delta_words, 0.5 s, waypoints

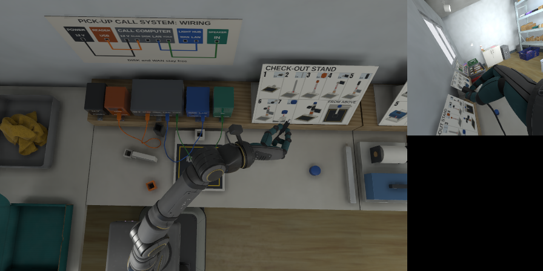R 200 695 170, 51 36 78, 83 0 -55, 2, tips 14 28 104, 13 48 106, 5 38 54. Base. Camera 1314, 0 98 22, 100 0 0

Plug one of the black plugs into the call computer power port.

R left 1 close 1t501507498i501494498m500500500 B500500500
